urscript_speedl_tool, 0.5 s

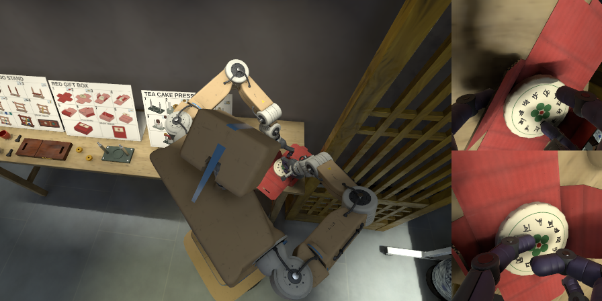R 222 1116 494, -21 92 34, -48 -40 78, 0, tips 0 1 146, 0 12 108. L 202 1108 570, 30 95 -6, 94 -30 -18, 60, tips 0 38 138, 0 -38 139. Base. Camera 1148, -5 88 48, 100 5 0

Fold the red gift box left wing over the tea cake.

speedl(in_tool([0.000, 0.000, 0.000, 0.00, 0.00, 0.00]), a=5) # right
rq_move(238) # right
set_thumb([0.000, -0.002, 0.000]) # right
set_index([0.000, 0.000, 0.000]) # right
speedl(in_tool([0.011, -0.027, 0.027, 0.00, 0.00, 0.00]), a=5) # left
rq_move(138) # left
set_thumb([0.000, 0.000, 0.000]) # left
set_index([0.000, 0.000, 0.000]) # left
set_base([0.000, 0.000, 0.000])
